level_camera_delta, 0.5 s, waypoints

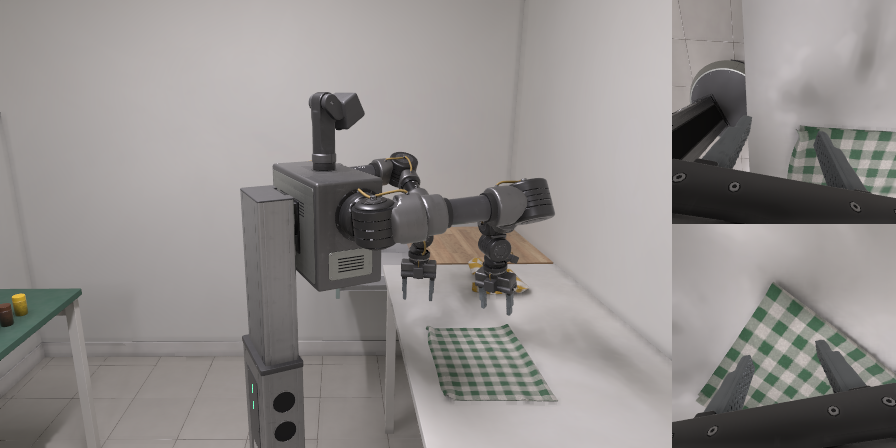R 483 660 1436, 14 98 13, 75 -2 -67, 71. L 260 669 1548, 0 100 0, 98 0 -18, 72. Base. Camera 1609, 0 26 96, 100 1 0

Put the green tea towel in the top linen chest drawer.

R540526541503507499500 L524524468500429500500
